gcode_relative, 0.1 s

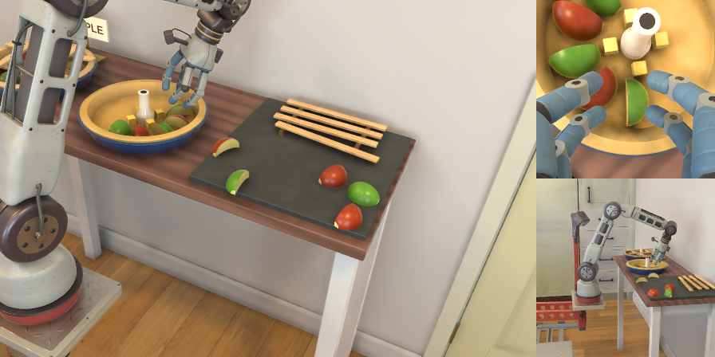R 761 -52 85, -26 36 -90, 66 74 10, 39, tips 19 -28 147, 18 27 147, -18 27 146, -18 -28 147. Base. Camera -177 -669 683, 75 30 -60, 42 -91 7

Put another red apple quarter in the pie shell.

G91 G1 X-8.9 Y-18.4 Z3.1 A-0.1 B0.0 C2.2 S39.7
